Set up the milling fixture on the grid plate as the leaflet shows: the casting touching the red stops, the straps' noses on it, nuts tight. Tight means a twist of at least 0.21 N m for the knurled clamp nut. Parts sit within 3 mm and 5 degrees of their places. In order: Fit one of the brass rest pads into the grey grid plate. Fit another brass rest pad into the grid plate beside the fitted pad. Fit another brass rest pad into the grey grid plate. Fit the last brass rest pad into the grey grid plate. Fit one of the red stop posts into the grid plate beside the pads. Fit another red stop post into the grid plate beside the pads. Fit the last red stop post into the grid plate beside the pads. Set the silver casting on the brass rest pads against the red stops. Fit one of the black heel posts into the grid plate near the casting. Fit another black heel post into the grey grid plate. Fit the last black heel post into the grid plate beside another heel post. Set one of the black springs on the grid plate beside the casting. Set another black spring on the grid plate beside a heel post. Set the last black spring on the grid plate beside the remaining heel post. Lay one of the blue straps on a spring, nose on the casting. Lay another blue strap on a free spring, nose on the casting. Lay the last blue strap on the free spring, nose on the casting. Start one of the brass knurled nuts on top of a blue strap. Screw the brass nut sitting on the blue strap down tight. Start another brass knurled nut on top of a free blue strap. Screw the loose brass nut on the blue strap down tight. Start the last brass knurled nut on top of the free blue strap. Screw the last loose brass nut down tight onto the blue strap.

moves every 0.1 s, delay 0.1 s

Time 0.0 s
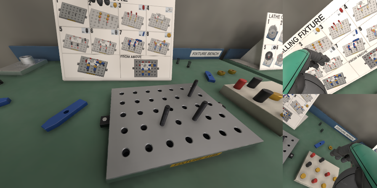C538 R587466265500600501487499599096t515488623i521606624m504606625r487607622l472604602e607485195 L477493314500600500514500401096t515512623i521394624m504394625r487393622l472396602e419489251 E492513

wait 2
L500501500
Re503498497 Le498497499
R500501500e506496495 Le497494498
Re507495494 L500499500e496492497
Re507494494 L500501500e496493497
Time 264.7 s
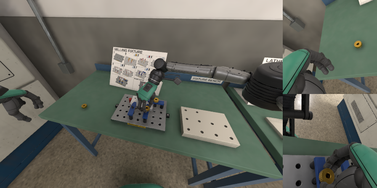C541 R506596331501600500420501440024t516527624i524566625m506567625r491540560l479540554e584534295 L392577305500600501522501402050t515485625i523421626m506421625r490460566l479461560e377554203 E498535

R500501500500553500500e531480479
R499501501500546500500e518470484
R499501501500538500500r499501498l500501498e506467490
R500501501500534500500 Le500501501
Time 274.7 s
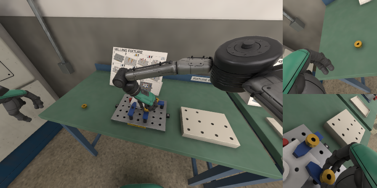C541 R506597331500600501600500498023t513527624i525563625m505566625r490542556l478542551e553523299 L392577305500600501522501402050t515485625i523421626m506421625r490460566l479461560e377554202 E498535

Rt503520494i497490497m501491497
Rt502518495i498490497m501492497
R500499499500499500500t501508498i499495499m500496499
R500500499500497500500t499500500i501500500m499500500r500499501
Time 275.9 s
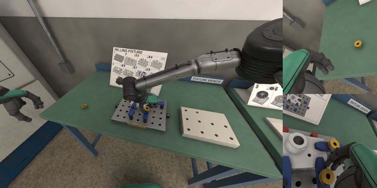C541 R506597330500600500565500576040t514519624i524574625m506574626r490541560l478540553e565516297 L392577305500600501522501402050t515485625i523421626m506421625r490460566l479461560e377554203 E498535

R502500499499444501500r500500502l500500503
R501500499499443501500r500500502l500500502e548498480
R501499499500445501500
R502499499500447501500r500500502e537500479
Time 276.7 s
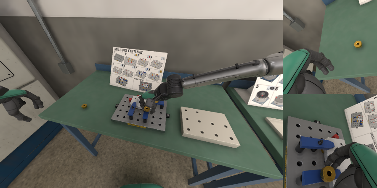C541 R507597329501600499429501570039t514520624i524574626m506574626r490541566l478539559e594511283 L392577305500600501522501402050t515485625i523421626m506421625r490460566l479461560e377554202 E498535

R501499502500472501500e511522501
R501500501500471501500
R501500501500470501500
R500500501500469501500
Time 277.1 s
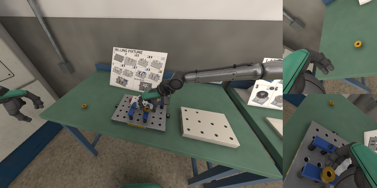C541 R507597330500600500406500534039t514520624i524573625m506574626r490541566l479539560e598518284 L392577305500600501522501402050t515485625i523421626m506421625r490460566l479461560e377554203 E498535

R500500501500463500500
R500500501500454500500e481523517
R500500501499448500500
R499500501500445500500
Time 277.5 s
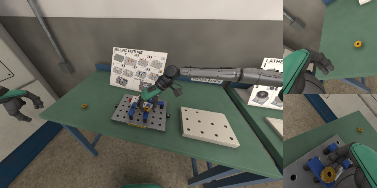C541 R508597330501600500406500465039t514520624i524573625m506574626r490541566l479539560e592532291 L392577305500600501522501402050t515485625i523421626m506421625r490460566l479461560e377554203 E498535

R499500501500443501500e453512523
R499499501500442500500
R498499501500443499500e443500517
R499500501500443499500
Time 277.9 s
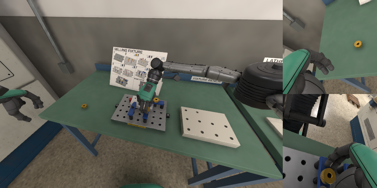C541 R507597330499600499465499406039t514520624i524573625m507574626r490541566l479539560e571536299 L392577305500600501522501402050t515485625i523421626m506421625r490460566l479461560e377554202 E498535

R499500501501443499500
R499500500501443499500e460494503
R499499500501448498500
R500499500501458498500
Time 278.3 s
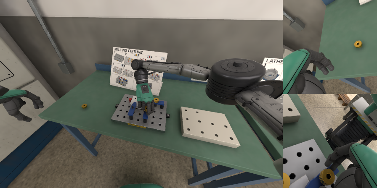C541 R507597330499600499537500407039t514520624i524573625m507574626r490541566l479539560e557535300 L392577305500600501522501402050t515485625i523421626m506421625r490460566l479461560e377554202 E498535

R500500501501473499500
R501500501501488499500
hold
hold
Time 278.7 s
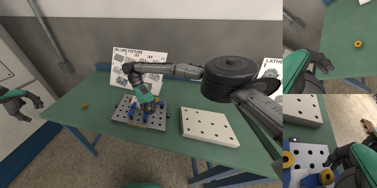C541 R507597330500600499565500424039t514520624i524573625m507574626r490541566l479539560e552534300 L392577305500600501522501402050t515485625i523421626m506421625r490460566l479461560e377554203 E498535

hold
R500499501501501500500t501506500i500496501m500494500
R500499501501502500500
R500499500500504500500i500495500m500494500
R500500500500506500500t500505500i500493500m500494500e500498500
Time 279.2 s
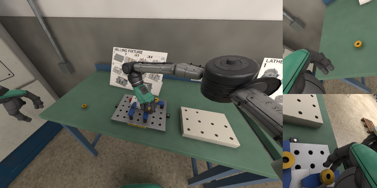C541 R507597331500600500564500423032t515524625i524571626m507570626r490541566l479539560e552533300 L392577305500600501522501402050t515485625i523421626m506421625r490460566l479461560e377554203 E498535

R500500500500514500500t500501500i500493500m500499500
R500500500500525500500t500499500i500494500
R500500500500539500500t501509498i499495498m499493497e516507500
R500501500501549500500t502525492i498488495m499485494r500500497l500500498
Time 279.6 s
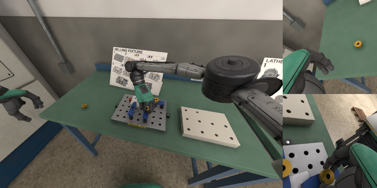C541 R507596331501600500546500411028t515525625i525566626m507569626r490541566l479539560e554534300 L392577305500600501522501402050t515485625i523421626m506421625r490460566l479461560e377554203 E498535

R499500500501553500500t504538484i497482492m499479491e536502497
R499500500500555500500t505542480i496478491m499476489l500500497
R499500500500555501500r500500497e549500490
R499500501501555501500l501500498
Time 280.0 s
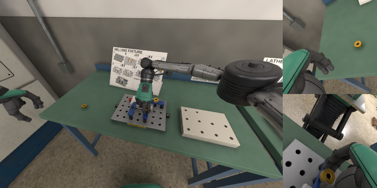C541 R507597330502600500470501404022t515528624i525564625m506567625r490541563l479540557e568536299 L392577305500600501522501402050t515485625i523421626m506421625r490460566l479461560e377554203 E498535

R498500501501555500500r500500497l501501498e550492481
R498500501501555500500r500500497l501501498
R499500502501555501500e541485477
R499500502501554501500t502541480m500478490r499500497l500500498
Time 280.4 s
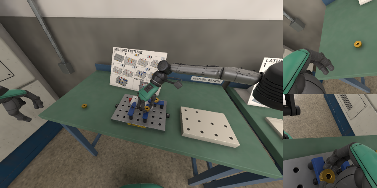C541 R506597330502600499406501466022t517528624i524564625m505566625r491541560l479540554e593531290 L392577305500600501522501402050t515485625i523421626m506421625r490460566l479461560e376554203 E498535

R500500502501546500500e519470483
R500500502501538500500r499501498l500500498e504464489
R500500502501534500500
R501500502501531500500
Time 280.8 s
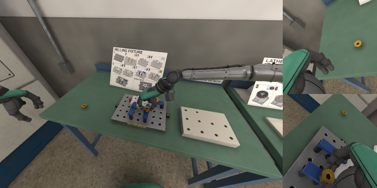C541 R506597330501600499403501525023t517528624i524564625m508566625r490541558l479540553e597521286 L392577305500600501522501402050t515485625i523421626m506421625r490460566l479461560e377554203 E498535

R501500502501529500500t502542479r500501499l500501499e486470497
R501501502500528499500e493487499
R501500502500527499500e499504502
R502500502501533499500i497480492r500502499
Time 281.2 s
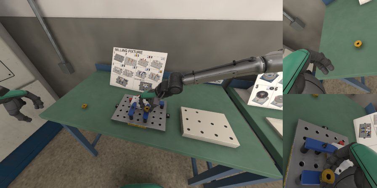C541 R506597330500600498427501568023t515528624i524564625m508567626r490542556l478541551e594511284 L392577305500600501522501402050t515485625i523421626m506421625r490460566l479461560e377554203 E498535

R502500502501541499500
R501500502501546499500e477500514
R501500502501551499500
R502500503501554499500i495482493m496477489e458499519
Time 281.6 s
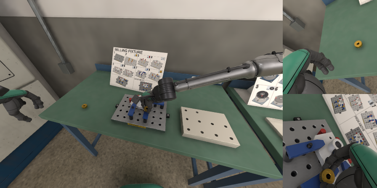C541 R506597330499600499471501596022t515528624i526563625m509567626r490543556l478542551e589512288 L392577305500600501522501402050t515485625i523421626m506421625r490460566l479461560e377554203 E498535

R502500502500555499500
R502499502500555498500e453505516
R502499502500556498500
R502499501500556499500e460514511
